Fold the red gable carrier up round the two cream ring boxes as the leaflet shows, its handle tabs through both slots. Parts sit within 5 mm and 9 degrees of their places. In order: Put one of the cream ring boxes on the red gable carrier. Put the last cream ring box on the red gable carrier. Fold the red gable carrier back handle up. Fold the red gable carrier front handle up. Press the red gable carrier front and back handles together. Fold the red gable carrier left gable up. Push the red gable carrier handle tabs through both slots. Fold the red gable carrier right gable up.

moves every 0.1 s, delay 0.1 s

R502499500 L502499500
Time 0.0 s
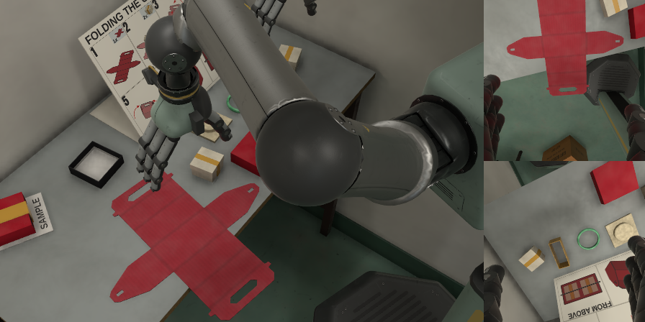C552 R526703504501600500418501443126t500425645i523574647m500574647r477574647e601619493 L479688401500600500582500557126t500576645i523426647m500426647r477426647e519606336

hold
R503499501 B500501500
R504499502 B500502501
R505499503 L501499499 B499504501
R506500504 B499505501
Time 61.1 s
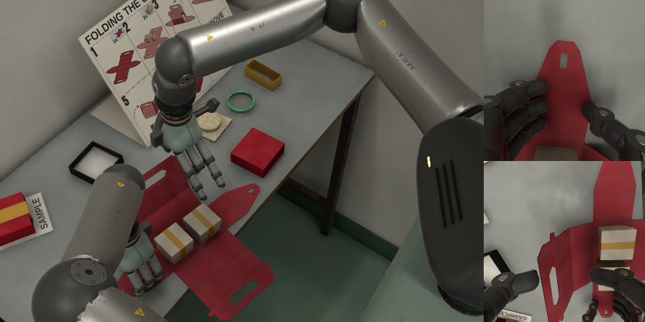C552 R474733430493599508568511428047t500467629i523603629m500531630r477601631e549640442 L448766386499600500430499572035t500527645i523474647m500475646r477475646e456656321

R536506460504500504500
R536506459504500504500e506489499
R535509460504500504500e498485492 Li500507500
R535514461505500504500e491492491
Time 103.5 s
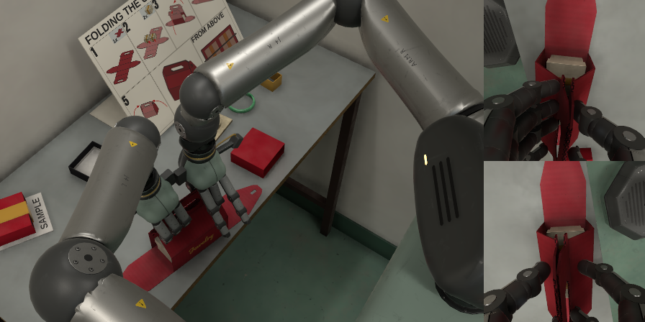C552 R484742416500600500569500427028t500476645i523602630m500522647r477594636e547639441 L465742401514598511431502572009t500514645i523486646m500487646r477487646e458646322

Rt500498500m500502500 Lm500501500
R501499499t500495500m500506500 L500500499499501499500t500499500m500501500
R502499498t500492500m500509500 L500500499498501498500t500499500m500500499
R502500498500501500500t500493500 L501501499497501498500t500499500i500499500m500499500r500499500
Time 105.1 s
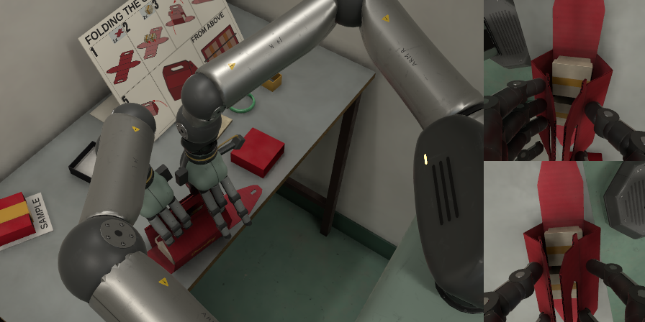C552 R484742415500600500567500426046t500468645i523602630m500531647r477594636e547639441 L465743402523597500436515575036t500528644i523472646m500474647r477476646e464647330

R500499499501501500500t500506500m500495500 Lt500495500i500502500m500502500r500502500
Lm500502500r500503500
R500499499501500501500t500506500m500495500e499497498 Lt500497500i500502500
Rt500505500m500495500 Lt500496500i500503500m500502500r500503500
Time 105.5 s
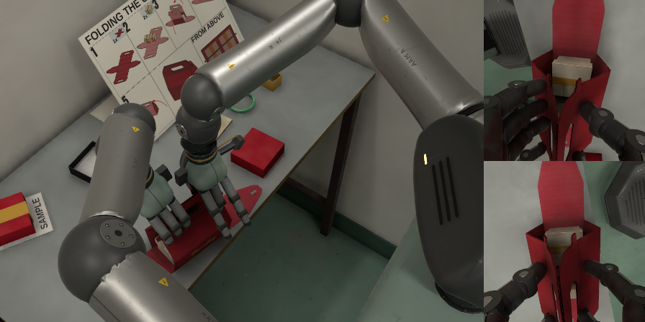C552 R484742415499600501567501426035t500473645i523602630m500526647r477598633e547638441 L465743402523597500436515575032t500525644i523473646m500475646r477478646e464647330

R501499499501500501500t500504499m500494499 Lm500503500
R500499499501500501500t500513496i500497503m500482494r500502499 Lt500498500i500502500m500502500
Rt500520493i500494505m500473489r500498502 L501500498503499502500t500501500i500499500m500499500r500500499
Rt500499500i500501499m500503501r500504496 L501500498505499505500t500502500i500498500r500498500
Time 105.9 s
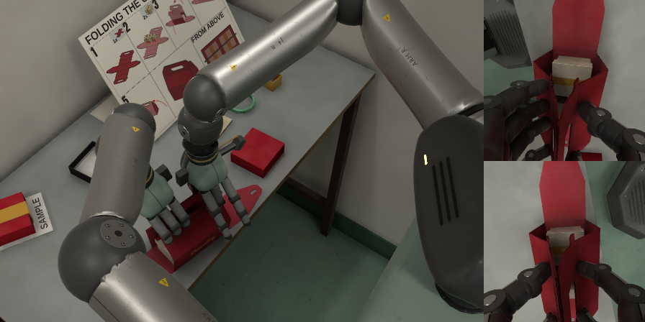C552 R484742416498600502567503426013t500482643i523600632m500513643r477599633e547638441 L465743402522598502435513575028t500523644i523475646m500477646r477479646e463647328

Rt500493502m500511504 L501499497505499505500t500506500i500495500m500495500r500493500
Rt500490503m500515505r500504496 L501498497506499505500i500497500
R501500499t500493502m500509503 L502499498506498505500
Rt500503499m500493498r500500501 L501499498505498505500t500498500i500502500m500503500r500502500
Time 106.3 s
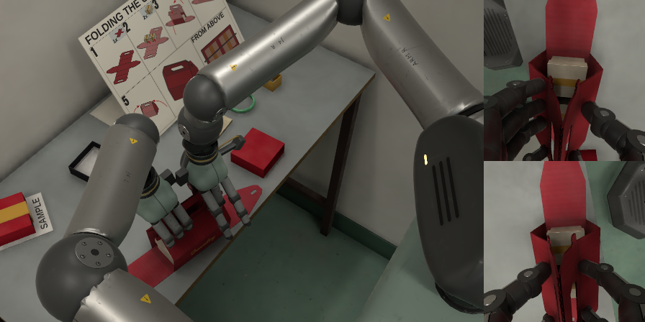C552 R484742416498600502567503426032t500475645i523602629m500525648r477602629e547638441 L465743401514599510433502574038t500528644i523471647m500472646r477473646e458646322

Rt500516495i500496504m500474490r500497503 L501499499t500496500i500501500m500505500r500504500
Rt500526489i500494505m500461480r500494505 Li500500501
Rt500526488i500494505m500466481r500494505 Lt500496500i500499500m500505500r500504500
Rt500522489i500494505m500477488r500494505 Lt500496500m500505500r500504500
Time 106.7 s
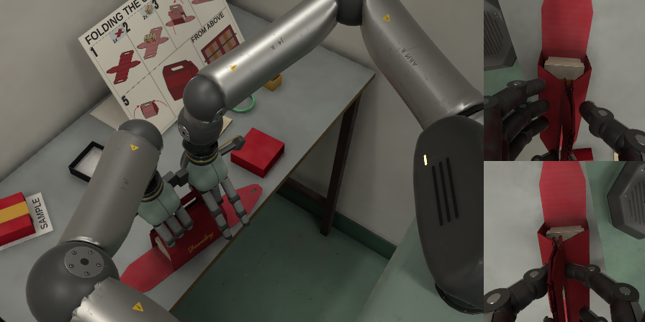C552 R484742416498600502567503426000t500487641i523597634m500503639r477597633e547638441 L465743401511599513432498574029t500524644i523472647m500478646r477477646e458646321

R501499498t500520491i500494505m500482492r500494505 L501499498m500505500r500504500
Ri500493505m500481491r500493505 Lt500496500m500505500r500504500
Rt500520490m500478489r500493505 Lm500505500r500504500
Rt500520490m500477488 Lt500496500m500505500r500504500
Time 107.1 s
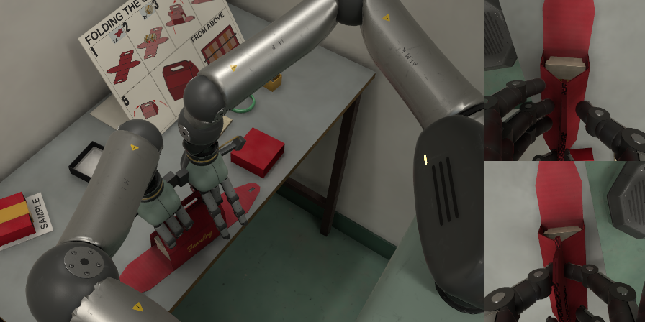C552 R484742415498600502567503426000t500489642i523590639m500505642r477590639e547638441 L465743401511599513432499574019t500520644i523471647m500484646r477482646e457646320

Rt500521489i500497502m500476487r500496502 Lm500505500r500504500
Ri500496502r500498501 Lt500496500m500505500r500504500
R501499499500500499500 Lm500505500r500504500
Ri500497501r500497502 Lt500496501m500505500r500504501
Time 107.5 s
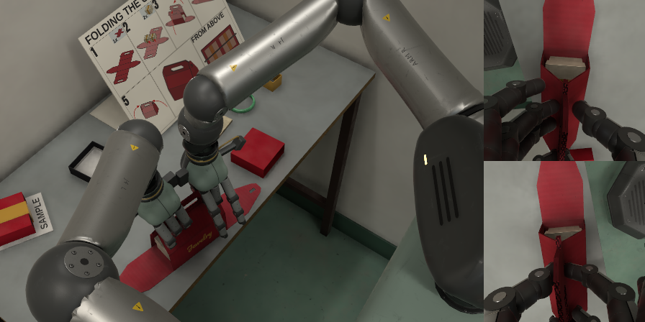C552 R484742415499600502567502426000t500490642i523585642m500505642r477587641e547638441 L465743401512599512432499574010t500516644i523471647m500489647r477487646e457646320

Ri500496502 L501499498500501499500m500505500r500504501
Ri500495502 Lt500496501m500500499r500505500
R501499498 L501499499500500500500t500495500m500499500r500506500
Ri500496502r500501499 Lt500494500r500506500
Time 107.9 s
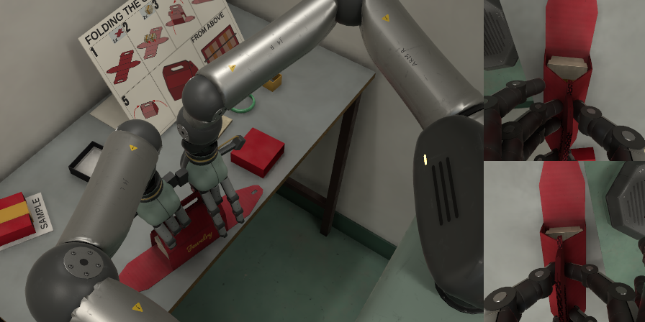C552 R484742415499600502567502426000t500490642i523581644m500505642r477584643e547638441 L465743401513598512433499574004t500513645i523471647m500491647r477491647e457646320

Lt500498499m500501500r500501499
R500500499499500500500t500521488i500498501r500500499 Lt500489495i500506499m500506498r500507497
Rm500476487r500498501 Lt500480489i500512498m500512495r500512494
Rr500496502 Lt500476485i500514496m500514493r500516492
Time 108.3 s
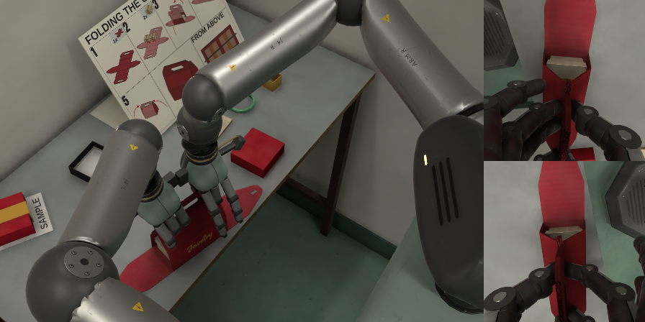C552 R484742415499600501567501426000t500490642i523578645m500505642r477583643e547638441 L465743401512599512433499574000t500509644i523476646m500491647r477492647e457646320

R501499498 Lm500515493
Lt500477487i500506498m500517493r500517492
R501500499500500499500 L501500499500499500500
Rr500498501 Lt500478488m500518492r500518491
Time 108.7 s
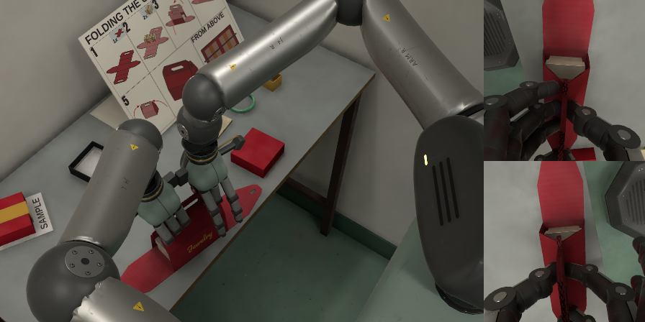C552 R484742415500600501567501426000t500490642i523578645m500505643r477580644e547638441 L466743401513599512433500574000t500507643i523487643m500490647r477492647e458646321

hold
hold
Lt500484492m500513495r500513494
Lt500495498m500504499r500504499
Lt500501500i500499500m500499500r500499500
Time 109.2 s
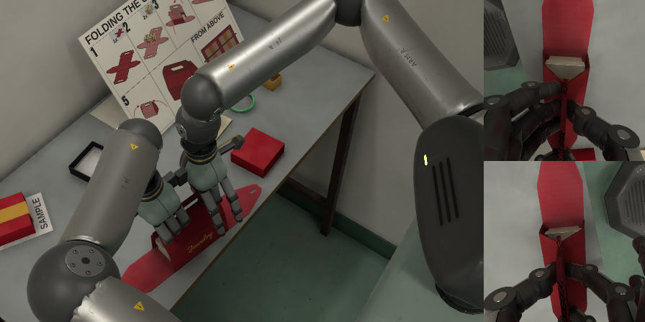C552 R484742415500600501567500426000t500490642i523578645m500505643r477579645e547638440 L466743401513599511433500574000t500508644i523487643m500490647r477492647e458646321

hold
L500500499500500500500t500501499i500498500r500500499
Li500498500m500499500r500500499
Lt500503500i500496501m500496500r500497500
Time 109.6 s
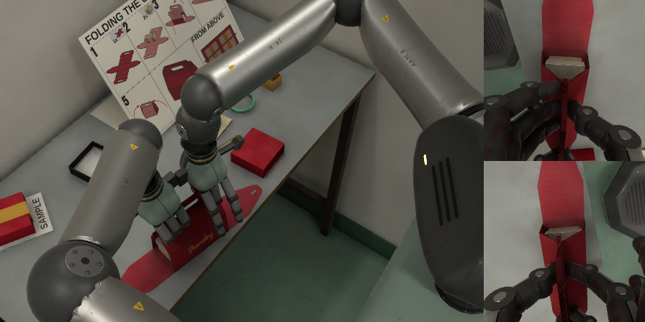C552 R484742415500600500567500426000t500490642i523578645m500505643r477579645e547638441 L466743401513599511433500574003t500510644i523486643m500489647r477490647e458646321

Lt500510500i500491502m500490499r500491499
L501499499t500511501i500488503m500489500r500489500
Lm500494500r500493500
Rt500521487m500477487
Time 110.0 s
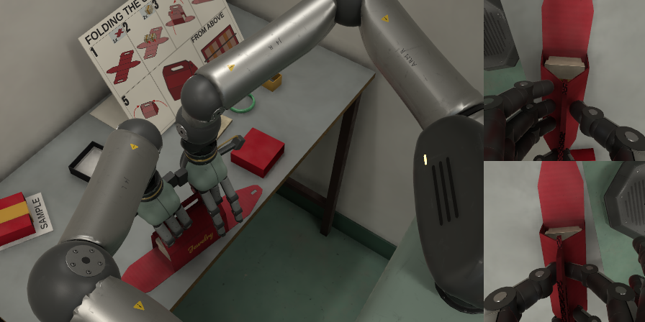C552 R484742415500600500567500426000t500490642i523578645m500505643r477579645e547638441 L466743401513599511433500574020t500518644i523476645m500480647r477481647e458646321

Li500498501
L497499496501500499500i500500501m500501500
L485498485504500496500t500501500i500501501
L473497473508500492500i500502500
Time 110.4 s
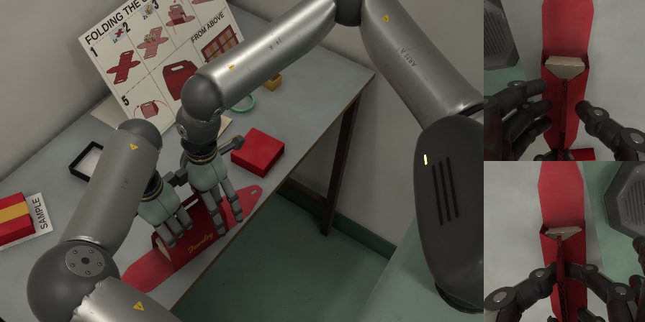C552 R484742415500600500567500426000t500490642i523578645m500505643r477579645e547638441 L464743400514598513433500574023t500521645i523473646m500480647r477480647e455647317

R500499497 L468497468509500490500i500503500
L469499468509500490500t500498500i500502500m500502500r500503500e480509453
L471503472510500489500t500495500i500505500m500505500r500506500e484512457
R502499500 L473506475511500488500i500505500m500505500e486520460
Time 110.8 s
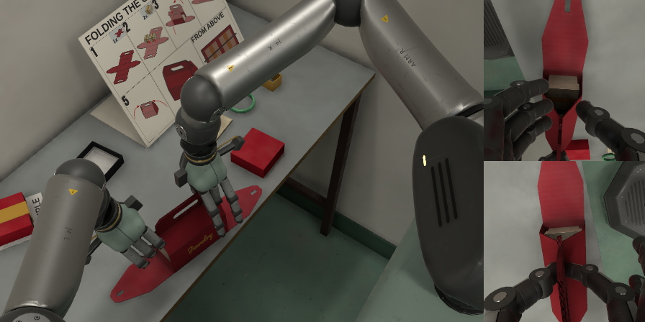C552 R484742415500600501567500426000t500490642i523578645m500506643r477579645e547638441 L451742387527593525433500574022t500521645i523476646m500481647r477481647e445651295

R502499499 L474509478512499487500t500495500i500505500m500505500r500506500e489526465
L474511478513499487500t500495500i500505500m500505500r500506500e493526470
L475512479512500487500t500495500i500505500m500505500r500506500
R502499499499500501500 L475512479512500486500t500495500i500505500m500505500r500506500
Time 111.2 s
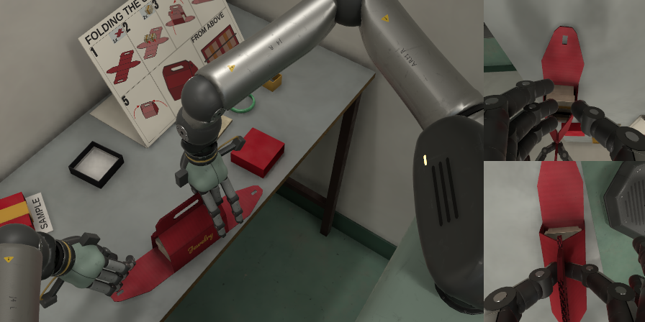C552 R484742415500600501567500426000t500490642i523578645m500506643r477579645e547638441 L439747378544580541432499573010t500515645i523482647m500487647r477489647e442661281

R502495500497500503500t500522487m500477488 L476512480512500486500t500495500i500505500m500505500r500506499
R502490501496500505500 L478511481511499488500t500495500i500505500m500505500
R502481501496500504500 L488506488507499493500t500495500i500505500m500505500r500503500
R502473500497500503500t500522486m500474486 L498501496503500498500t500496500i500505500
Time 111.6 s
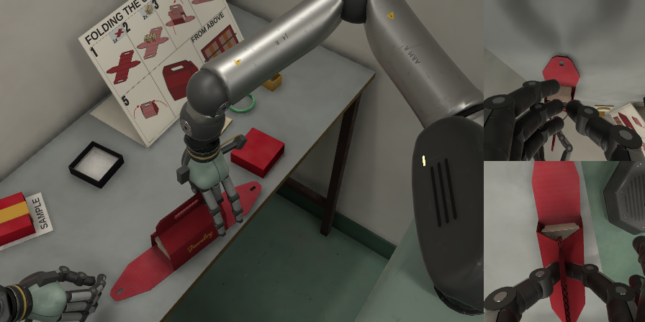C552 R485739415495600496567500426000t500491642i523578645m500506644r477579645e553637444 L429752369557563553432501573000t500509645i523488647m500493647r477495646e441671277

R502463500 Li500505500r500501500
R502457500 Li500505500
R501455499e507477492 L501499500i500501500
R501459499e506479491 Lt500496498i500501499m500505498r500502499
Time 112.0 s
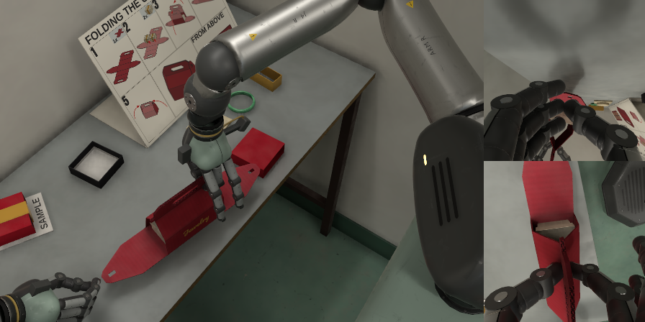C552 R485723415493600494567500426000t500492642i523578645m500507644r477579645e558629443 L429752369558561554432500573000t500508645i523493647m500493648r477496647e441671278

R501475499 Lt500495498
hold
hold
Rt500522487m500472484
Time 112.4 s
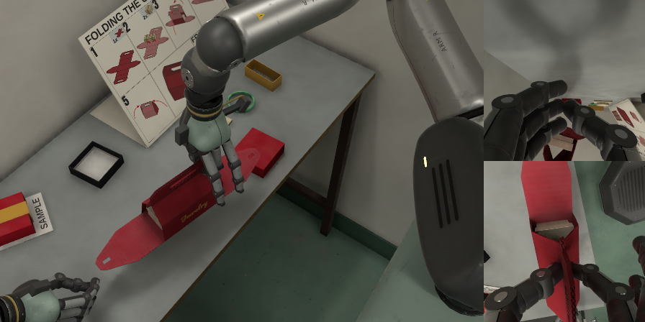C552 R485714414494600494567500426000t500492642i523578645m500507644r477579645e559626441 L429752369558561554432500573000t500507645i523494646m500493648r477497646e441671278

R501499500
hold
L502499500t500497498m500504498
hold
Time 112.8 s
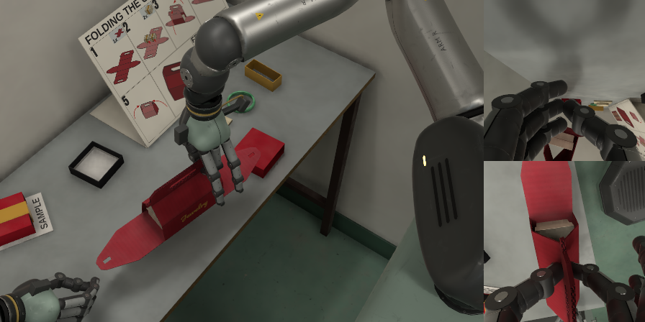C552 R485714415494600494567500426000t500492642i523578645m500507644r477579645e559626441 L429752369558562554432500573000t500507645i523494646m500493648r477497646e441671278

L502499500
hold
hold
R501499500498499498500
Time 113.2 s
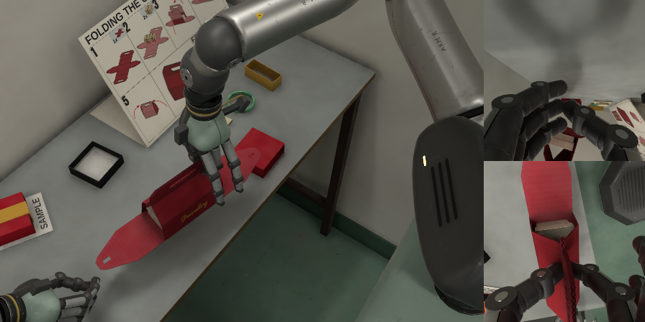C552 R485714415494600494567500426000t500492642i523578645m500507644r477579645e559626441 L429752370558562554432500573000t500507645i523494646m500493647r477497646e441671278

R501499500495499496500
R501500500494500495500 Lt500498499m500503499
R501500501494500495500
R501499501494500495500
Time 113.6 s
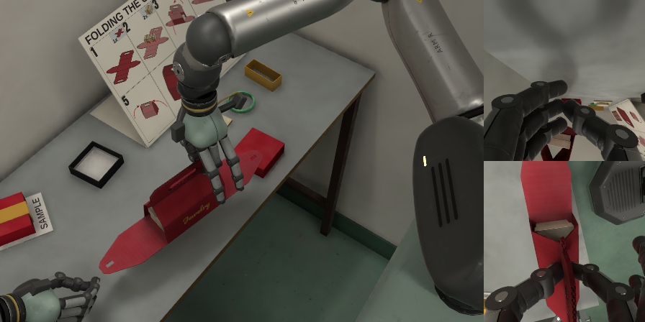C552 R485715415501599486567489427000t500492642i523578645m500507644r477579645e556627441 L429752370558562554432500573000t500507645i523494646m500493647r477497646e441671278

R501499500494500495500
R501499500496500497500
hold
hold
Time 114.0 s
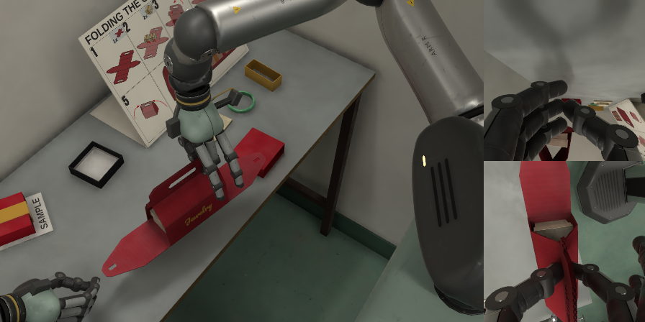C552 R485714415506598480566482427000t500492642i523578645m500507644r477579645e554628440 L429752370558562554432500573000t500507645i523494646m500493647r477497646e441671277

hold
hold
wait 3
L511503510500501500500
R502500500 L519506520500502500500
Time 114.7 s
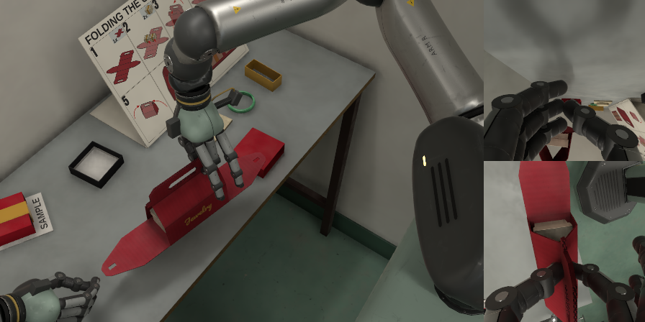C552 R485714415506598481566482427000t500492642i523578645m500507644r477579645e554628440 L430752370558562554432500573000t500507645i523494646m500493647r477497646e441671278

R502502501 L517503518500502500500
R502505501 L509498509
R501511499499500501500 L505498502
R501515498 L502501498
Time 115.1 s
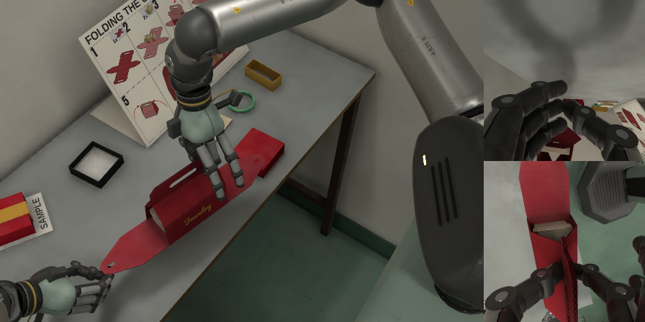C552 R485716415505598480566482427000t500492642i523578645m500507644r477579645e554630441 L435753376559561552434500575000t500507645i523494646m500493647r477497646e442672281

R501518499 L501503498
R501518500499500501500 L501504499
R501518500 L502504500
R502518500 L503503501
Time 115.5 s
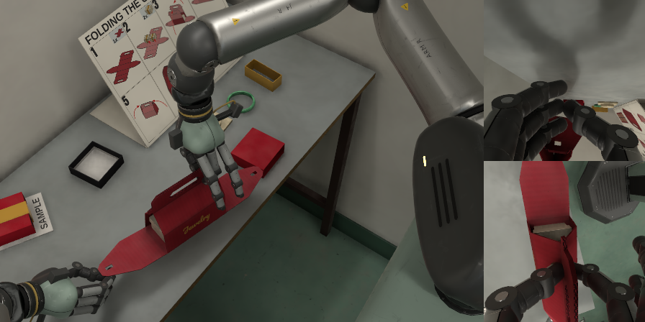C552 R485725415504598479566481428000t500492642i523578645m500507644r477579645e554634443 L435755376559561552434500575000t500507645i523494646m500493647r477497646e442674282

R501518500500500502500 L503503501
R501518500e498509503 L504503501
R501518500499500501500e497508502 L504504502
R501517499 L505504503
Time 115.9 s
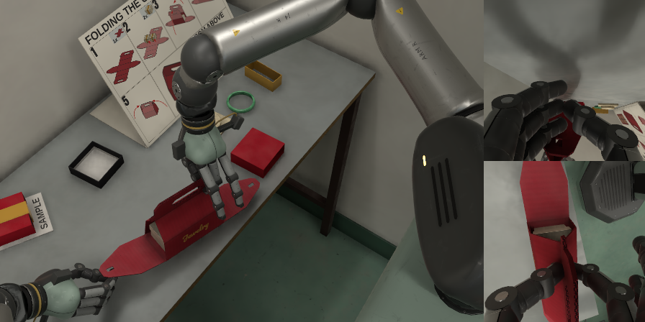C552 R485733415503598479567482428000t500492642i523578645m500507644r477579645e553638445 L437757377559561553434500575000t500507645i523494646m500493647r477497646e442675282

R501513500 L506501504
R501509500 L507497505
R502506499 L508496506
R501506499 L509497506
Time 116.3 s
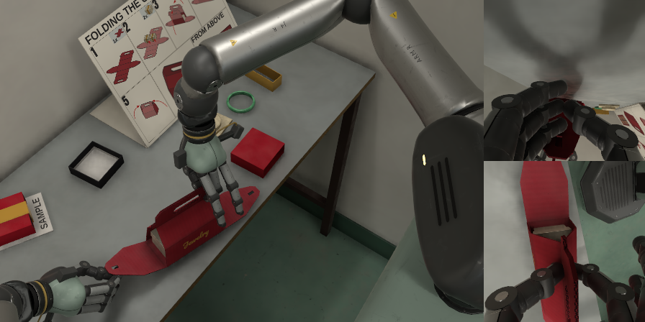C552 R485739415503597478567482428000t500492642i523578645m500507645r477579645e553641445 L439757379559561552434500575000t500507645i523494646m500493647r477497646e442675283

R501506499 L509499507
R501506500t500521488m500471483 L509499507
R501505500502500499500 L510497507
R501503499503500497500 L510495507
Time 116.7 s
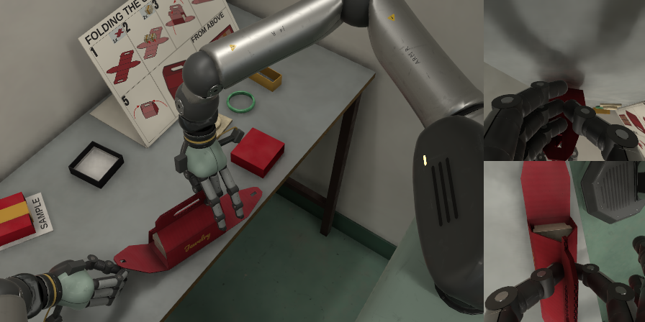C552 R485741415503598478567482428000t500492642i523578645m500507644r477579645e551642445 L442757382559561552434500575000t500507645i523494646m500493647r477498646e442676284

R500502499504500496500 L509495507
R500503499504500496500 L509496507
R501503500504500496500 L509497507
R502504500504500496500 L509497506
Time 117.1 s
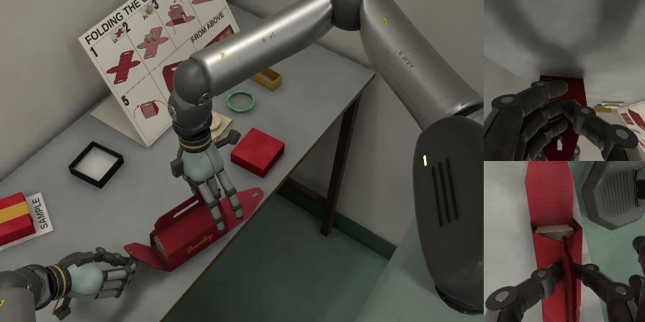C552 R484742415509598483566482427000t500492642i523578645m500507644r477579645e546642441 L446755385559561553434500575000t500507645i523494646m500493647r477498646e442676285

R502503500 L506498504
hold
L502499500
hold
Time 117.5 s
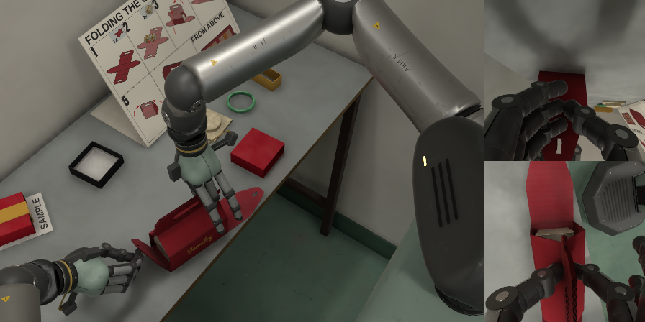C552 R484743415511598486565482426000t500492642i523578645m500507645r477579645e544641440 L448755387559561553433500575000t500507645i523494646m500493647r477498646e442676285

hold
R501502501 L504497502
R501503502500500499500 L507496505
L508495506
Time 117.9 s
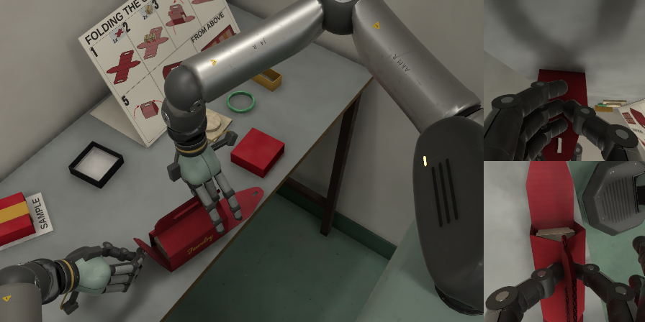C552 R484743415512598486565482426000t500492642i523578645m500507645r477579645e544642440 L449754388559561553433500575000t500507645i523494646m500493647r477498646e442676285

L508496505
L507497505
L506497504
L506497504
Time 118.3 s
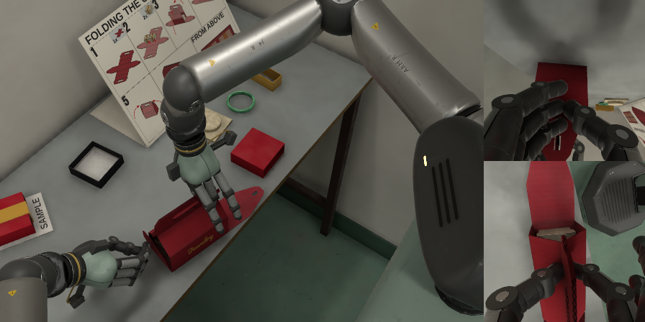C552 R484743415512598486565482426000t500492642i523578645m500507645r477579645e543642439 L451753390559561553433500575000t500507645i523494646m500493647r477498646e442676286

L506498504
L505498503
L505498503
Rt500520488m500470482 L506498504
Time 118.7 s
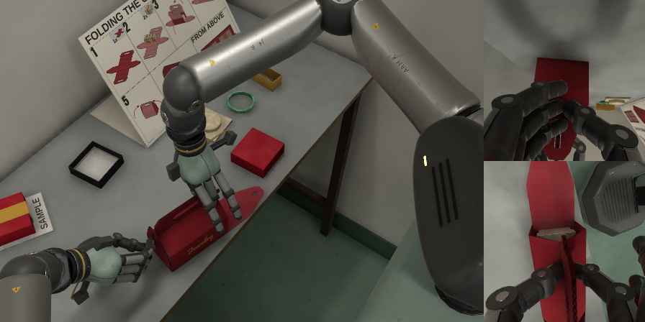C552 R484743415512598486565482426000t500492642i523578645m500507645r477579645e543642439 L453753391559561553433500575000t500507645i523494646m500493647r477498646e442676286

L506499503
L504499502
R502503499500500500500
L499499498
L494499494
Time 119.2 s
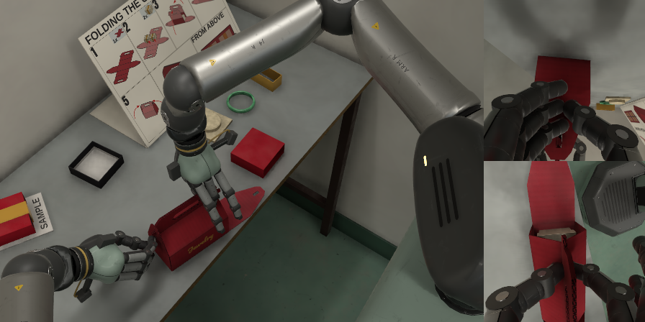C552 R484743416512598487565482426000t500492642i523578645m500507645r477579645e544642440 L454752392559561553433500574000t500507645i523494646m500493647r477499645e442676286

L488499489
L486499488
L491499492
hold
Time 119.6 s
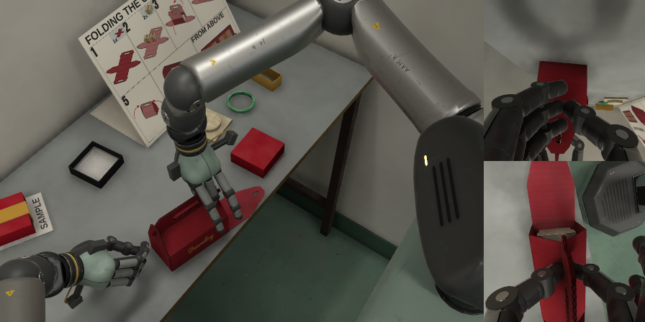C552 R484743416512598487565482426000t500492642i523578645m500507645r477579645e544642440 L449752388559561553433500575000t500507645i523494646m500493647r477498645e442675285

hold
hold
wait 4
R502497499499500501500 L489499491
R502490499499501502500 L479499482
